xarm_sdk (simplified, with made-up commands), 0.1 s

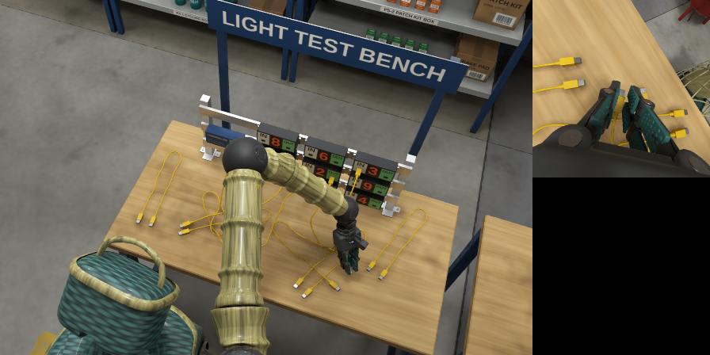R 579 -513 897, -42 -21 -88, -50 86 3, 16. Base. Camera -191 -265 2591, 54 4 -84, 11 -99 3
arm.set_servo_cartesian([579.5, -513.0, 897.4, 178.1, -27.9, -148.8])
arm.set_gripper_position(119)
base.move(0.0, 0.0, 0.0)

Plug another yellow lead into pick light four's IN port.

arm.set_servo_cartesian([570.0, -512.5, 911.7, 171.8, -23.2, -164.0])
arm.set_gripper_position(111)
